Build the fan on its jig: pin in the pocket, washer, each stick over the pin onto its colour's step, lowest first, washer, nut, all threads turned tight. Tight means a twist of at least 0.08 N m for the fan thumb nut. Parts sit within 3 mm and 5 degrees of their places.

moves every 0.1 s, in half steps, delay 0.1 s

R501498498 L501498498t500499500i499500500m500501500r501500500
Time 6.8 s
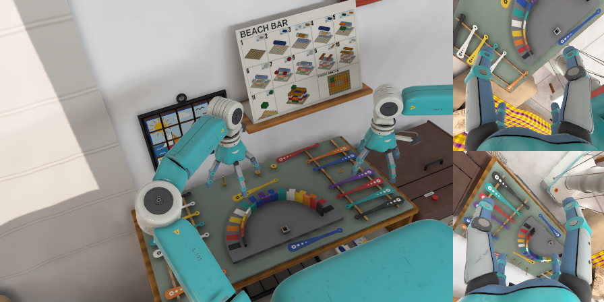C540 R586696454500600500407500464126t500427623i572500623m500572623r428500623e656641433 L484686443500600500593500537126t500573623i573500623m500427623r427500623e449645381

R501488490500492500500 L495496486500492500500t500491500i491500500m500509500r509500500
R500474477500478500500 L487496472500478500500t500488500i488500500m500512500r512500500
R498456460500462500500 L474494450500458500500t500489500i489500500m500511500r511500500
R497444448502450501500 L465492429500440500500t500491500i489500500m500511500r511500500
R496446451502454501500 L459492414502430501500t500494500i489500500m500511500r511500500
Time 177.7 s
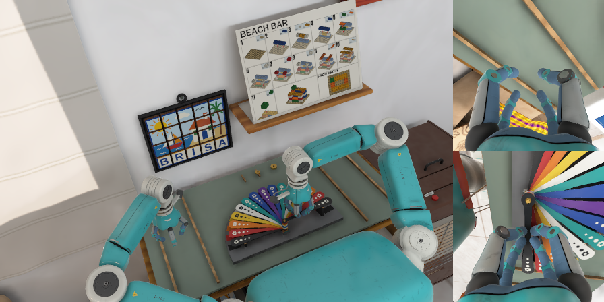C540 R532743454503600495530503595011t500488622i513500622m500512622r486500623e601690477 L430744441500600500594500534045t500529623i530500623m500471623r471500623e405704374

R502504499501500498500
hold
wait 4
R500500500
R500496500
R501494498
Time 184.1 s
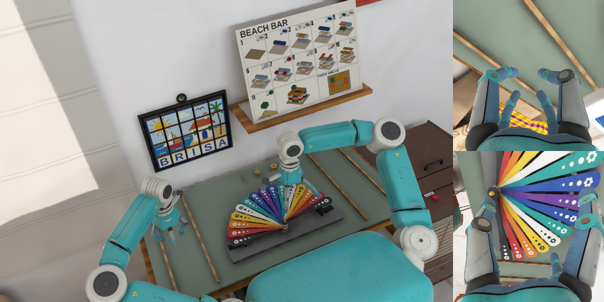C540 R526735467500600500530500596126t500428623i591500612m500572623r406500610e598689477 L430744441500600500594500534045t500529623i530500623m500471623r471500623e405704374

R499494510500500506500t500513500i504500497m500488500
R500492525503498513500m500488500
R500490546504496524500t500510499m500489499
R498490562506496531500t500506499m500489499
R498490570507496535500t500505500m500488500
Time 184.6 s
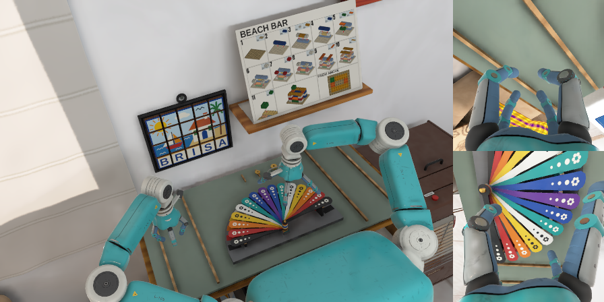C540 R525734475487599502528502596104t500441623i597500608m500559623r404500608e606692479 L429744441500600500594500534045t500529623i530500623m500471623r471500623e405704374

R498490570507496537500t500505500m500487500
R499492566505498536500t500506500m500487500
R498496564505498536500t500507500m500488500e550530507
R494504561505500536500t500508500m500488500
R493508556502504538500t500508500m500488500
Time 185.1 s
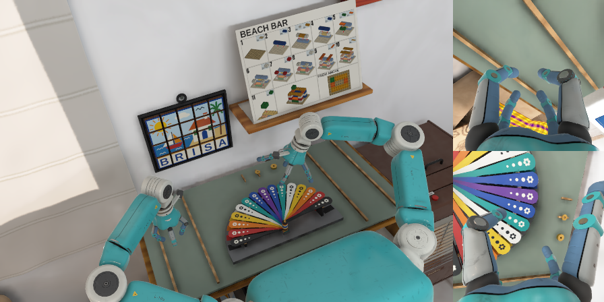C540 R523732494455589505524507597078t500450623i596500608m500541623r404500608e620701482 L430744441500600500594500534045t500529623i530500623m500471623r471500623e405704374

R492514552498506537500t500508500m500488500
R490518551494506538500t500509500m500488500
R484522554486508536500t500512500m500489500
R477528556477512533500t500512500m500495500
R468532558464514526500t500512500m500495500
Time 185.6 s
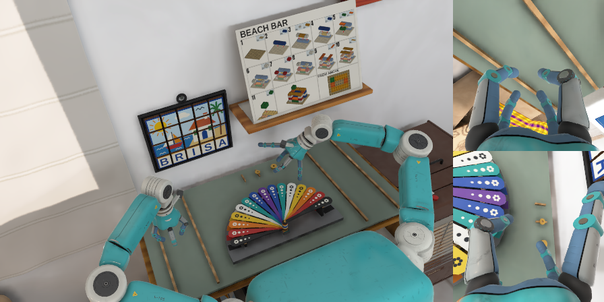C540 R519737509428569503525523594048t500464623i596500608m500525623r404500608e625715485 L430744441500600500594500534045t500529623i530500623m500471623r471500623e405704374

R460534558453516512500t500512500
R455534544454516494500t500502499m500494498r501500501
R455530527462514480500t500502500m500499500r500500501
R461524513477508469500t500502499m500498499
R467524506493504465500t500507498i499500501m500494498r502500502
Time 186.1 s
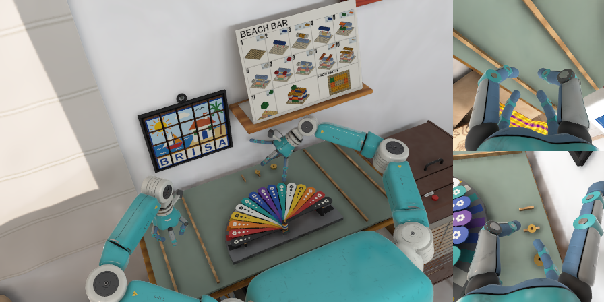C540 R507746520429569488539553575033t500474623i596500608m500521622r404500608e605721489 L430744441500600500594500534045t500529623i530500623m500471623r471500623e405704374

R475520502503502466500t500504500i499500500m500501500r500500499
R481516501508500469500t500501500m500497499r499500499
R487510501508498477500t500499502m500504502
R492506500506498485500t500501500m500499500
R496500499504500493500t500500501i502500498m500503501r497500497
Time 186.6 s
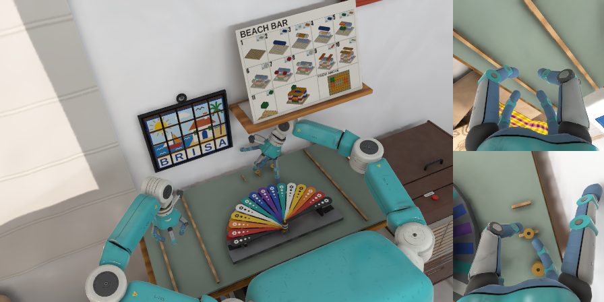C540 R502752521449586491552539576028t500478623i593500612m500519622r406500610e589716486 L429744441500600500594500534045t500529623i530500623m500471623r471500623e405704374

Ri502500498
Ri502500498
Ri502500498
Ri502500498r498500498
hold
Ri504500497
Rr498500498
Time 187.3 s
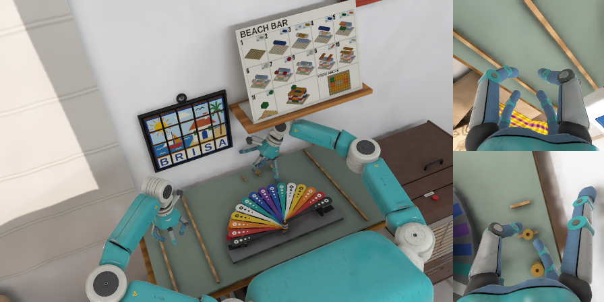C540 R502752521451587492553537577030t500478624i590500614m500521623r406500610e589716486 L430744441500600500594500534045t500529623i530500623m500471623r471500623e405704374

R501498498i504500497r497500497
R501502496503500495500i503500497r498500498
R501504496506500491500i503500497
R497508495510502484500
R497512495512502478500i502500498
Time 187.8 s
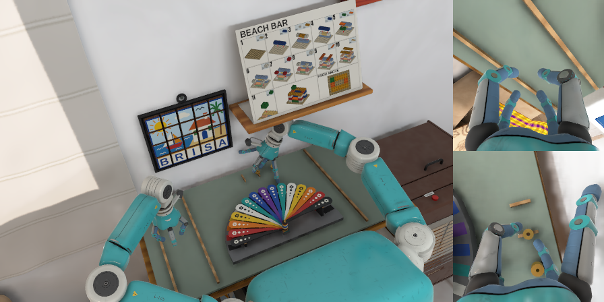C540 R502754521457590496555530578030t500478624i593500612m500521623r406500611e587715485 L430744441500600500594500534045t500529623i530500623m500471623r471500623e405704374

R497512495515502475500r500500499
R497514495515504473500
R499512498514504477500i502500498r499500499
R499510498513502481500i504500496r496500497
R501508498512502487500
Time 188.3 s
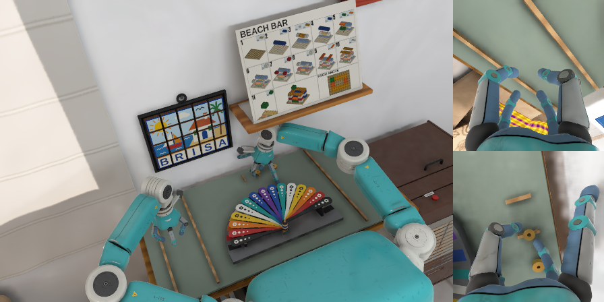C540 R501756520478597509561507579030t500478624i591500613m500521623r407500612e577711481 L429744441500600500594500534045t500529623i530500623m500471623r471500623e405704374

R500506500508502492500r496500496
R500502500505500497500r497500496
hold
hold
Rr496500496
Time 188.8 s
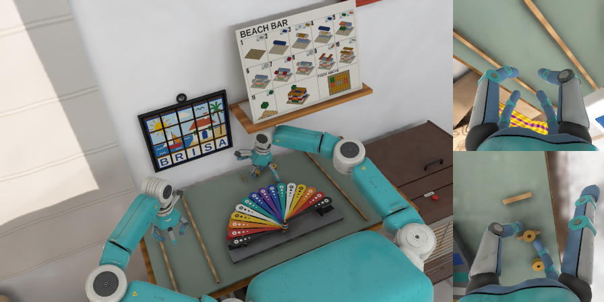C540 R502757520483598512562501579030t500478624i592500612m500521623r404500608e576710480 L430744441500600500594500534045t500529623i530500623m500471623r471500623e405704374

R500498500502500501500
hold
hold
Rt500504500m500498501r499500500
Rt500506500m500496501r500500501
R500498500
